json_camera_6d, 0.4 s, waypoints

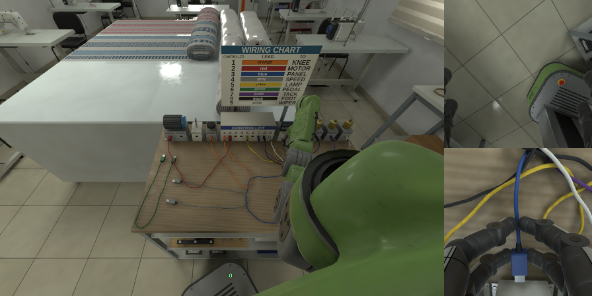R 356 -2 888, 1 69 72, -100 3 -2, 0, tips 18 -8 148, 18 7 148, -18 14 146, -18 -13 146. L -566 520 467, 0 65 76, 61 -60 51, 126, tips 18 74 147, 18 -74 147, -18 -74 147, -18 74 147. Base. Head -30 50. Camera 719, 0 -65 -76
{"right": {"position": [0.356, -0.002, 0.888], "rotation": [0.040, 0.722, -0.690, -0.999, 0.032, -0.024], "gripper": 0.000, "thumb": [0.018, -0.008, 0.148], "index": [0.018, 0.007, 0.148], "middle": [-0.018, 0.014, 0.146], "ring": [-0.018, -0.013, 0.146]}, "left": {"position": [-0.566, 0.520, 0.467], "rotation": [-0.791, -0.466, 0.397, 0.612, -0.602, 0.513], "gripper": 0.126, "thumb": [0.018, 0.074, 0.147], "index": [0.018, -0.074, 0.147], "middle": [-0.018, -0.074, 0.147], "ring": [-0.018, 0.074, 0.147]}, "base": [0.000, 0.000, 0.000], "head": [-0.524, 0.868]}

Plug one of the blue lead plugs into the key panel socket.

{"right": {"position": [0.346, -0.016, 0.891], "rotation": [0.008, 0.735, -0.679, -1.000, 0.003, -0.009], "gripper": 0.000, "thumb": [0.018, 0.024, 0.127], "index": [0.018, -0.036, 0.116], "middle": [-0.018, -0.025, 0.121], "ring": [-0.018, 0.027, 0.120]}, "left": {"position": [-0.566, 0.520, 0.467], "rotation": [-0.791, -0.465, 0.398, 0.612, -0.603, 0.512], "gripper": 0.126, "thumb": [0.018, 0.074, 0.147], "index": [0.018, -0.074, 0.147], "middle": [-0.018, -0.074, 0.147], "ring": [-0.018, 0.074, 0.147]}, "base": [0.000, 0.000, 0.000], "head": [-0.523, 0.868]}
